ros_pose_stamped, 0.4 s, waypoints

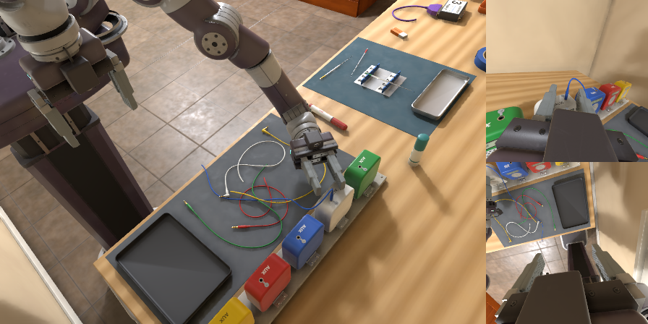R 347 50 379, 0 0 -100, 0 -100 0, 94. L 586 332 124, 85 -53 0, -53 -85 0, 40. Camera 809 -29 720, -52 37 -77, 69 72 -12
right_pose: {position: {x: 0.3470, y: 0.0502, z: 0.3792}, orientation: {x: 1.000, y: 0.000, z: -0.001, w: 0.001}}
right_gripper: {position: 0.0940}
left_pose: {position: {x: 0.5860, y: 0.3324, z: 0.1244}, orientation: {x: 0.681, y: -0.195, z: 0.679, w: 0.192}}
left_gripper: {position: 0.0399}

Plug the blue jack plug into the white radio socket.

right_pose: {position: {x: 0.3464, y: 0.0501, z: 0.3794}, orientation: {x: 1.000, y: 0.000, z: -0.001, w: 0.001}}
left_pose: {position: {x: 0.5380, y: 0.3611, z: 0.1918}, orientation: {x: 0.680, y: -0.196, z: 0.680, w: 0.193}}
